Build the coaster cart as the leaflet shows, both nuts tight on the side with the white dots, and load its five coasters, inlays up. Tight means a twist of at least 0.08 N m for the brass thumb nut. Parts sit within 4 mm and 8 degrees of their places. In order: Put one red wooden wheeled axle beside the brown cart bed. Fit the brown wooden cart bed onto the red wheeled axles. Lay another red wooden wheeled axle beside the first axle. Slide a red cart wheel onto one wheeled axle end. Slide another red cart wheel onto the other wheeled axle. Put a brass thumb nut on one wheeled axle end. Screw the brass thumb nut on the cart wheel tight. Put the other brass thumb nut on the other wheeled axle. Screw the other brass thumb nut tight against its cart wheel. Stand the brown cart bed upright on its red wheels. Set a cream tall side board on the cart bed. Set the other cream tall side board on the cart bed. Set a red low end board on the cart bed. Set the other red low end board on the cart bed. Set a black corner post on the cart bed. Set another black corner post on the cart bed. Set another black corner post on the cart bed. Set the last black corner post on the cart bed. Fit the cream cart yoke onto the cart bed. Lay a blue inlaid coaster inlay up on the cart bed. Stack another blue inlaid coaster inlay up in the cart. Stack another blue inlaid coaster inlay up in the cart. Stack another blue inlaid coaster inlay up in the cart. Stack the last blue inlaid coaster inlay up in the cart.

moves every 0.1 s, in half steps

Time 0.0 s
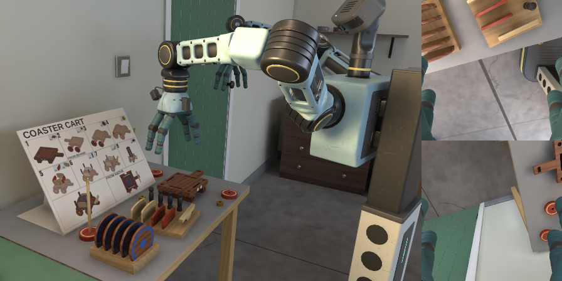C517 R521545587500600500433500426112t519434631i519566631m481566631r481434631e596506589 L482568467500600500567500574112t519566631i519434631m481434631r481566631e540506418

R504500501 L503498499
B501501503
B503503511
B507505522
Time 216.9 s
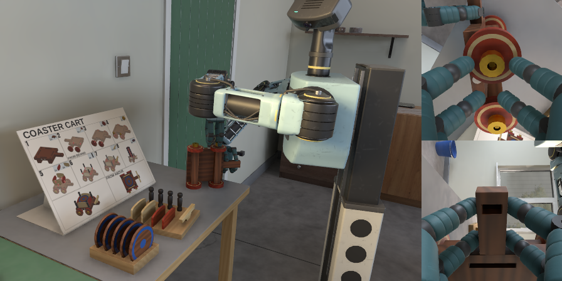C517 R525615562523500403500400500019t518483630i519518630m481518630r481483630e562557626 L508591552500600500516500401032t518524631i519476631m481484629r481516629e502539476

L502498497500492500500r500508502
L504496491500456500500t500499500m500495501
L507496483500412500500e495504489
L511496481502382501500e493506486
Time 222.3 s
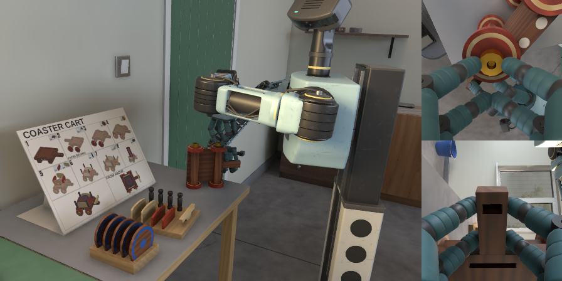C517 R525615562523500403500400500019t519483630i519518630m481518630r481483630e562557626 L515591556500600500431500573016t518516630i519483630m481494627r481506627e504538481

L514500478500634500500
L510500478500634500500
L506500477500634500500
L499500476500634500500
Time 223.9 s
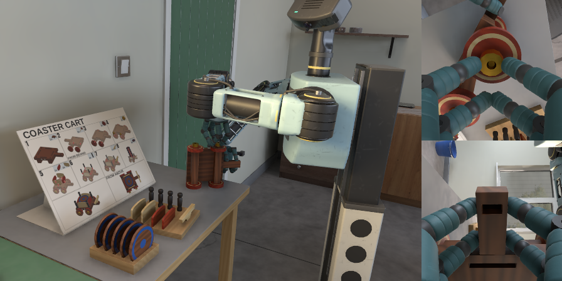C517 R525615562523500403500400500019t518483630i519518630m481518630r481483630e562557626 L508591550500600500562500421016t518516630i519483630m481494627r481506627e500539473

L492500516500628500500t500489496i500518493m500508496r500492496
L497500512500590500500t500496499i500506498m500503499r500497499
L499500504500546500500t500501500i500499500m500499500r500501500
L503500499502516501500t500503500i500497500m500497500r500503500
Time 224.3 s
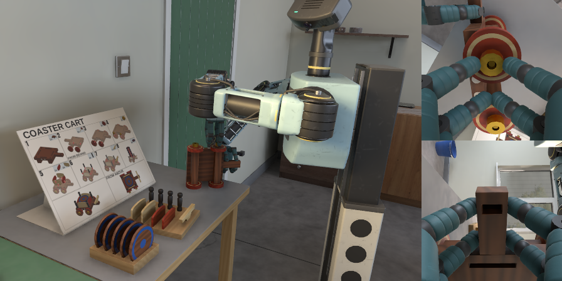C517 R525615562523500403500400500019t518483630i519518630m481518630r481483630e562557626 L507591552501600500518500402019t518517630i519482630m481493627r481506627e502539476

Lt500505500i500495500m500495500r500505500
Lt500507500i500492500m500488502r500512502
Li500494500m500487503r500513503
Lt500503500i500498500m500488503r500512503
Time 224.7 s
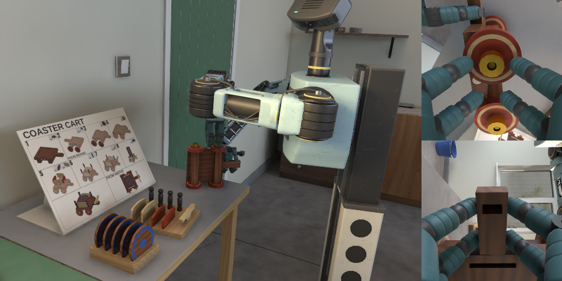C517 R525615562523500403500400500019t518483630i519518630m481518630r481483630e562557626 L508591552500600501516500401033t518524630i519475630m481482629r481518629e501539475

L501498496500492500500r500508502
L504498491500454500500m500495501
L506496484500410500500t500500501i500500501
L511496481500380500500e494508491
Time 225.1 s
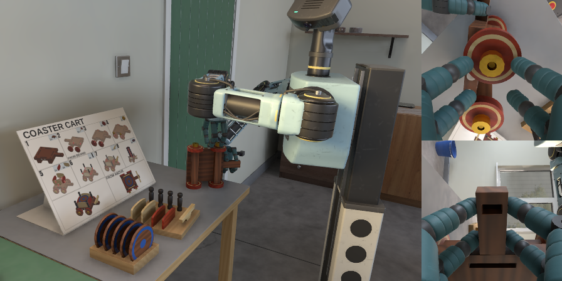C517 R525615562523500403500400500019t518483630i519518630m481518630r481483630e562557626 L508591551500600500546500411033t518525631i519475631m481476630r481523631e501539475

L515498481500368500500e495506489
L518500483500364500500
L522500486500362500500
L523498491500362500500
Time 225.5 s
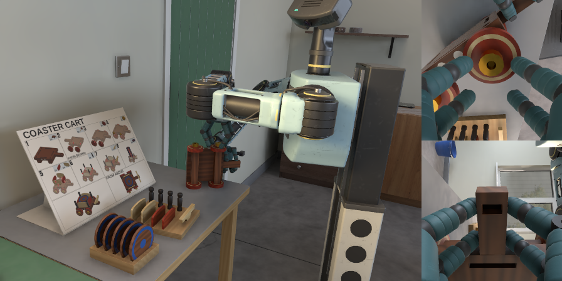C517 R525615562523500403500400500019t518483630i519518630m481518630r481483630e561557625 L511591548500600500596500473033t518525631i519475631m481476630r481524631e500540473

L524498497500364500500
L523500501500364500500
L522500503500364500500
L521498509500364500500
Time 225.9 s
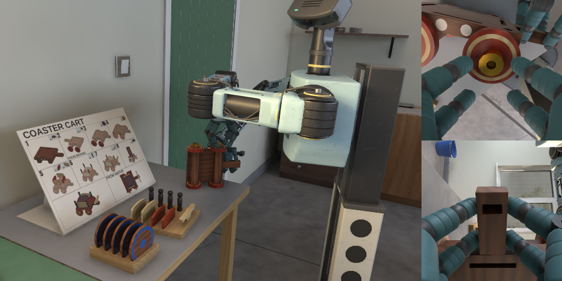C517 R525615562523500403500400500019t518483630i519518630m481518630r481483630e561557625 L514591549500600500591500543033t518525631i519475631m481476630r481524631e501539474

L518498512500364500500
L514498514500362500500
L511498517500362500500
L507498519502362501500
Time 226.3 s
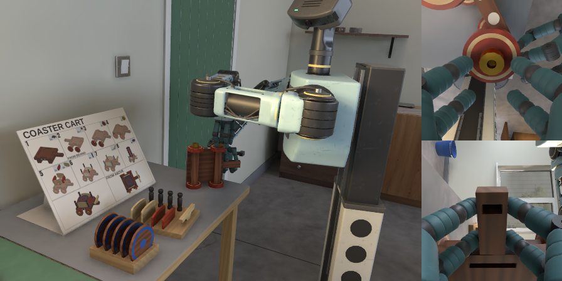C517 R525615562523500403500400500019t518483630i519518630m481518630r481483630e561557625 L517591552500600499520501598033t518525631i519475631m481476630r481524631e502539477

L504500519502364501500
L498500518502364501500
L493500517500364500500
L487498516500364500500
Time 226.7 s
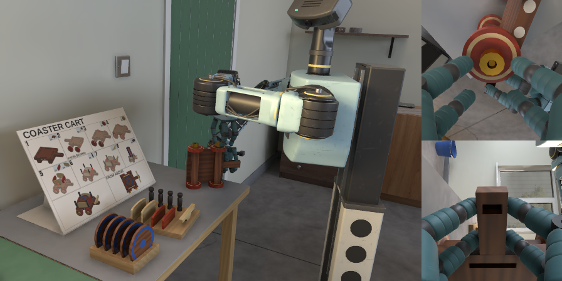C517 R525615562523500403500400500019t518483630i519518630m481518630r481483630e561557625 L516591556500600500442500582033t518525631i519475631m481476630r481524631e504538480

L487498513500364500500
L484498509500364500500
L482500505500364500500
L480500501500364500500
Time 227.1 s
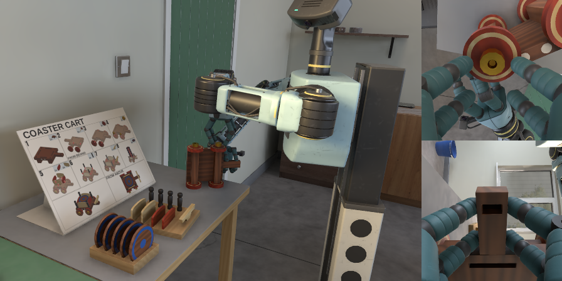C517 R525615562523500403500400500019t518483630i519518630m481518630r481483630e561557625 L513591558501600500401501514033t518525631i519475631m481476630r481524631e505538481

L481498497500364500500
L479498491499362502500
L483498489499370502500
L489498491502408501500
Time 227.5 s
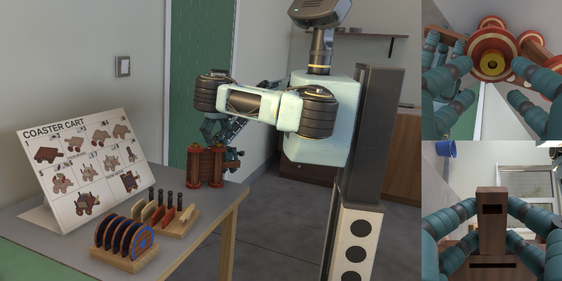C517 R525615562523500403500400500019t518483630i519518630m481518630r481483630e561557625 L509591557500600499421500439033t518525631i519475631m481476630r481524631e504537481

L496498492
hold
L502500497500498500500
hold
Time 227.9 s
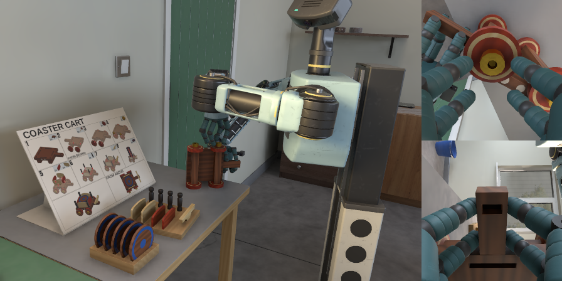C517 R525615562523500403500400500019t518483630i519518630m481518630r481483630e561557625 L509591556500600500429500430033t518525631i519475631m481476630r481524631e504537479

hold
L501498498500500500500
Lt500493500i500507500m500505501r500495501
L501500498t500497499i500503499m500501500r500499500
Lt500493498i500511497m500510498r500490498
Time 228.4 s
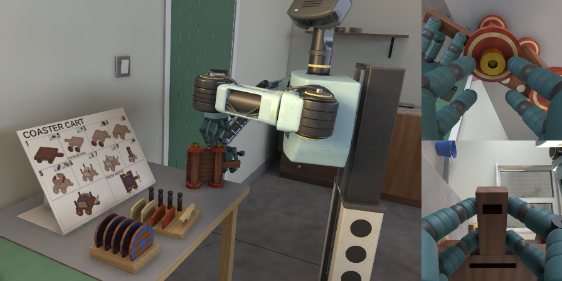C517 R525615562523500403500400500019t518483630i519518630m481518630r481483630e561557625 L509591556500600500429500430026t518521631i519479631m481478631r481521631e504537480

L502500497t500495500i500506500m500505500r500495500
Li500504500
Lt500502501i500497501m500503501r500497501
L504500498500508500500m500504501
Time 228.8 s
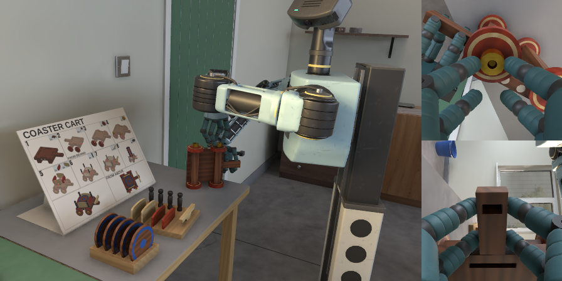C517 R525615562523500403500400500019t518483630i519518630m481518630r481483630e561557625 L509591556500600500429500430019t518518632i519482631m481483631r481517631e504537480

L508500503500548500500t500493497i500510497m500508497r500492497
L516500506500592500500t500485495i500520493m500516493r500484493
L520500506500626500500t500482493i500525489m500520489r500479489
L524500504500638500500m500515492r500484492
